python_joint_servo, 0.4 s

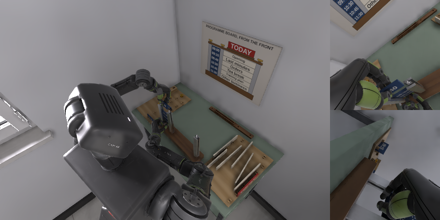R joints 39 -8 -96 80 -42 -63 9, 432 213 88, 97 -14 -22, 14 99 0, 0, tips 16 37 125, 16 56 126, 6 44 74, -10 40 66, -22 39 60. L joints 58 51 -43 123 61 -97 43, 440 209 260, -13 3 -99, -97 21 13, 2, tips 15 -38 124, 24 -55 125, 6 -55 125, -10 -42 56, -22 -42 51. Torso joints 427. Base. Camera -25 -291 939, 46 50 -73, 63 -76 -12
right.servo_j([0.673, -0.137, -1.671, 1.388, -0.740, -1.092, 0.156])
right.gripper.move(0.000)
right.move_thumb(0.016, 0.037, 0.125)
right.move_index(0.016, 0.056, 0.126)
right.move_middle(0.006, 0.044, 0.074)
right.move_ring(-0.010, 0.040, 0.066)
right.move_little(-0.022, 0.039, 0.060)
left.servo_j([1.010, 0.896, -0.758, 2.145, 1.067, -1.693, 0.751])
left.gripper.move(0.002)
left.move_thumb(0.015, -0.038, 0.124)
left.move_index(0.024, -0.055, 0.125)
left.move_middle(0.006, -0.055, 0.125)
left.move_ring(-0.010, -0.042, 0.056)
left.move_little(-0.022, -0.042, 0.051)
torso.move(0.427)
base.move(0.000, 0.000, 0.000)

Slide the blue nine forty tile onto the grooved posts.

right.servo_j([0.673, -0.136, -1.671, 1.389, -0.740, -1.093, 0.155])
right.gripper.move(0.001)
right.move_thumb(0.015, 0.037, 0.125)
right.move_middle(0.007, 0.044, 0.075)
right.move_ring(-0.010, 0.039, 0.066)
right.move_little(-0.021, 0.039, 0.060)
left.servo_j([1.001, 0.896, -0.762, 2.145, 1.061, -1.685, 0.749])
left.gripper.move(0.000)
left.move_thumb(0.016, -0.049, 0.120)
left.move_index(0.022, -0.049, 0.123)
left.move_middle(0.006, -0.050, 0.122)
left.move_little(-0.021, -0.042, 0.051)
